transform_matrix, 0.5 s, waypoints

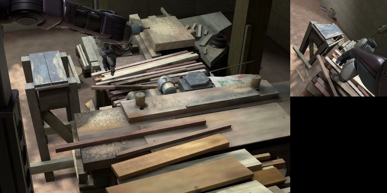R 530 -388 648, 1 -2 -100, 91 41 0, 32, tips 13 17 105, 18 61 106, 3 62 105, -10 62 103, -23 63 92. Camera -1029 -339 1506, 84 -11 -53, -12 -99 2
matrix: -0.410 0.912 0.005 0.530 0.912 0.410 -0.021 -0.388 -0.022 -0.004 -1.000 0.648; gripper: 0.032; thumb: 0.013 0.017 0.105; index: 0.018 0.061 0.106; middle: 0.003 0.062 0.105; ring: -0.010 0.062 0.103; little: -0.023 0.063 0.092

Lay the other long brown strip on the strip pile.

matrix: -0.410 0.912 0.005 0.530 0.912 0.410 -0.021 -0.389 -0.021 -0.004 -1.000 0.774; middle: 0.004 0.062 0.105; ring: -0.010 0.063 0.103
